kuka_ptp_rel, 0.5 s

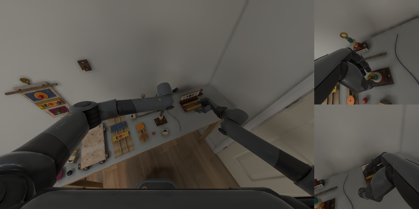R joints -7 65 -24 116 34 -18 80, 549 -261 199, 26 68 -68, 95 -29 7, 21, tips 16 20 123, 26 72 125, 6 44 75, -13 40 66. L joints 61 24 -75 86 48 -90 117, 567 -25 148, -22 -22 -95, -70 -64 31, 20, tips 17 -28 124, 25 -65 124, 6 -65 125, -13 -40 67. Torso joints 759. Base. Head 0 50. Camera 127 0 730, 64 0 -77, 0 -100 0

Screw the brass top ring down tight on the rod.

R: GRIP(21.0)
L: PTP_REL {A1 -0.54, A2 -2.44, A3 1.10, A4 -2.82, A5 0.53, A6 -3.36, A7 8.80}
L: GRIP(18.9)
L: SET_thumb({thumb_x 0.0, thumb_y -1.9, thumb_z 0.0})
L: SET_index({index_x 0.0, index_y 1.0, index_z 0.0})
L: SET_middle({middle_x 0.0, middle_y 2.1, middle_z 0.7})
